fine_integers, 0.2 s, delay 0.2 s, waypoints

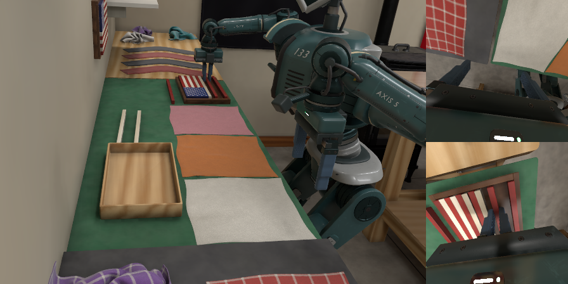R 252 -581 34, 0 -1 -100, -100 -3 0, 11. L 219 420 172, 0 0 -100, 0 -100 0, 110. Base. Camera 538 1061 535, -18 -89 -43, -98 16 8
25222,-58131,3441,22415,-21833,128,1062,21901,42035,17245,31380,-5,67,11000,0,0,0

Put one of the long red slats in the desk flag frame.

25234,-58136,3422,22511,-21745,124,2062,21903,42034,17235,31415,1,2,11000,2,3,0
